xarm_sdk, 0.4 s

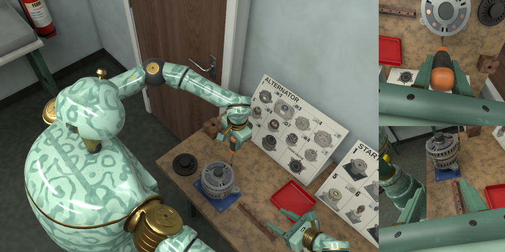R 395 -376 223, -2 88 -48, 100 2 -1, 60. L 471 -97 286, 2 0 -100, 11 99 1, 29. Base. Camera -71 -521 1283, 38 47 -80, 76 -65 -3
right.set_servo_cartesian([394.7, -376.4, 222.9, -179.1, -61.5, 90.1])
right.set_gripper_position(462)
left.set_servo_cartesian([470.7, -96.5, 286.4, 179.7, 1.3, 173.8])
left.set_gripper_position(224)
base.move(0.0, 0.0, 0.0)

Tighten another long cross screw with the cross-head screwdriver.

right.set_servo_cartesian([394.7, -376.4, 222.8, -179.1, -61.5, 90.1])
left.set_servo_cartesian([470.3, -96.2, 285.6, 180.5, 1.5, 221.4])
left.set_gripper_position(1)
base.move(-0.1, 0.1, 0.0)
